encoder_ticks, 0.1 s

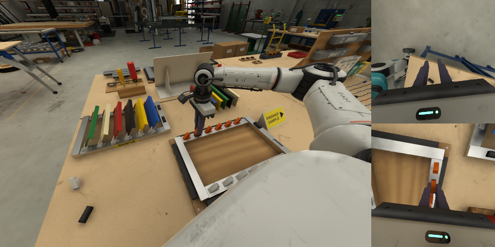R joints 91 64 -92 107 -90 88 -35, 438 -326 69, 0 0 -100, 98 -22 0, 15. L joints 118 72 -106 113 102 -97 -36, 391 350 168, 0 0 -100, 97 22 0, 29. Torso joints 362. Base. Head -34 43. Camera 139 -47 486, 60 -41 -68, -57 -82 0
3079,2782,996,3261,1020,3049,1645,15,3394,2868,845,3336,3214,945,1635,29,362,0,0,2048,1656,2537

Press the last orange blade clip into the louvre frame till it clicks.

3079,2780,996,3259,1022,3049,1645,0,3394,2868,845,3336,3214,945,1635,29,362,0,0,2048,1658,2537
